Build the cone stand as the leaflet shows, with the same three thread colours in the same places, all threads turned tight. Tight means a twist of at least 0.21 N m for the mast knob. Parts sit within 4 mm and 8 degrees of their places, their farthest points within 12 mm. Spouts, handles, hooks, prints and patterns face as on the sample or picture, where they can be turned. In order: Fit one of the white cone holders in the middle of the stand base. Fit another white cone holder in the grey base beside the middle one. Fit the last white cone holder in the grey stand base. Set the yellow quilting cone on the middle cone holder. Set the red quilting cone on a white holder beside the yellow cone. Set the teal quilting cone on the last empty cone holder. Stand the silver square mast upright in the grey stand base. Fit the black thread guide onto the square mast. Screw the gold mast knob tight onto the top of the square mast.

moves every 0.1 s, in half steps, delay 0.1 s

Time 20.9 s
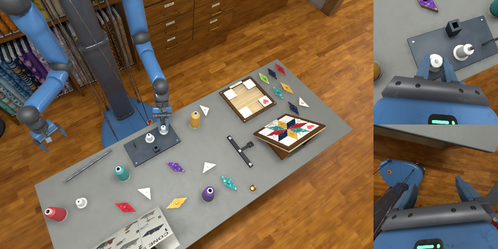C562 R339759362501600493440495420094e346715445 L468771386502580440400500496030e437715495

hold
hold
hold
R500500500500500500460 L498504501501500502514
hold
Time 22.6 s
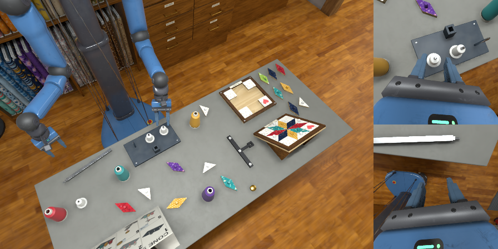C562 R349758346511598485432496427054e345715434 L468757390502580440400500496044e435715498

R554496409485516483500 L501458510
R556496408485516481500 L501482504
R556496408483516482500 L501496502498500501500
R553496407483516484500 L500500500
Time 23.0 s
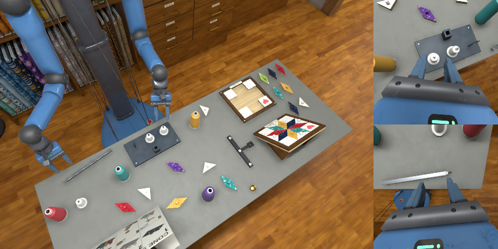C562 R360758326520594472423498436054e346713422 L468751391502580440400500496044e435715499

R553496407483516484500
R551496407481518484500
R552498409480516487500
R549502414482514488500
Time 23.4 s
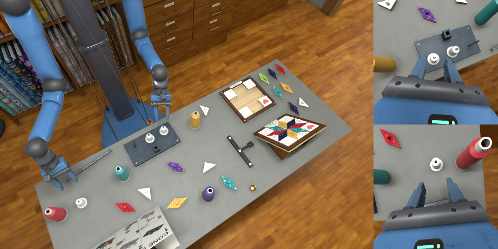C562 R371757308525588459416499445054e348711413 L468751391502579439400500496044e435715499

R541508429485514490500
R526520451488510493500
R514524475493504496500
R504512491
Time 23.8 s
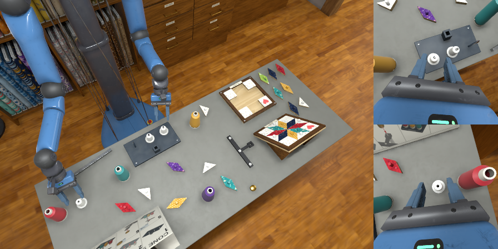C562 R378761294527582449412500453054e350708403 L468752391502579439400500496044e435715499

hold
hold
hold
hold
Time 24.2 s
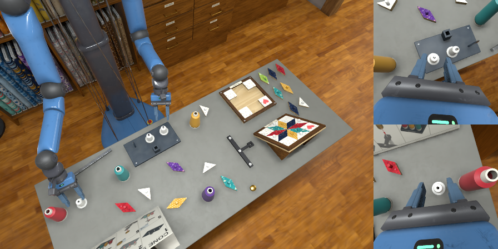C562 R378761293527581448412500453054e351707403 L468752391502579439400500496044e435715499

hold
hold
L501500502
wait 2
R500514500
R498528501
R498536499
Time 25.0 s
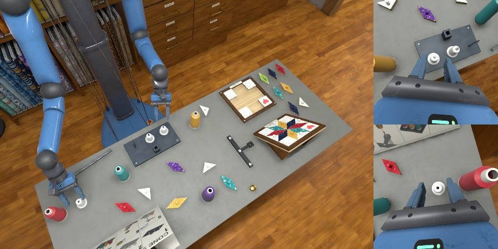C562 R378763293527581448412500453054e351707402 L468752391502579439400500496044e435715499

R498542499
R498540501
R501534502
R500524500
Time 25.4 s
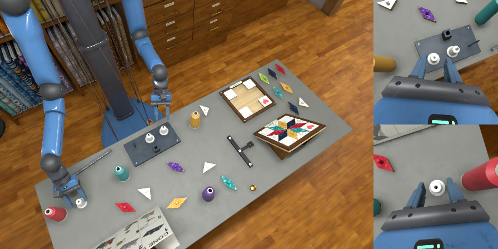C562 R378773293527581448412500453054e351706401 L468752391502579439400500496044e435715499

R500516500
R500508500
hold
hold
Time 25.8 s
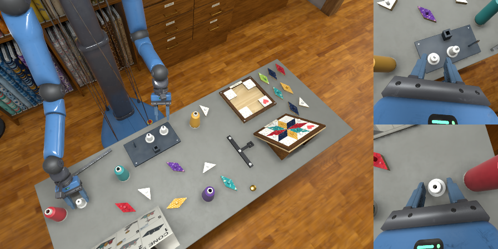C562 R378776293527581448412500453054e351706400 L468752391502579439400500496044e435715499

R501500502500500500492
hold
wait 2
R498498501500500500492
hold
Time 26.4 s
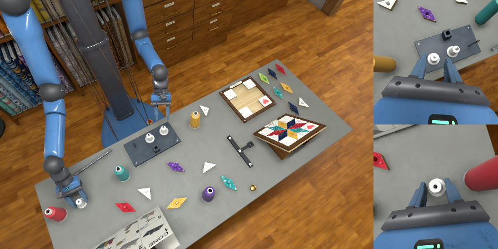C562 R378776293527581448412500453046e351706400 L468752391502579439400500496044e435715499

R500500500500500500492
hold
R500500500500500500492
hold
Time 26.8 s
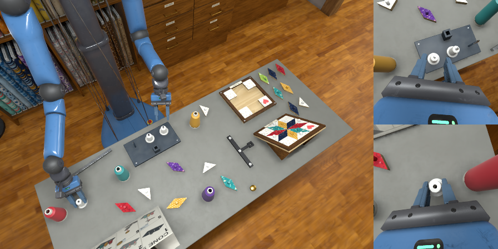C562 R378776293527581448412500453032e351706400 L468752391502579439400500496044e435715499

R500496500
R504480505
R510462514500498500492
R526456534500490500500
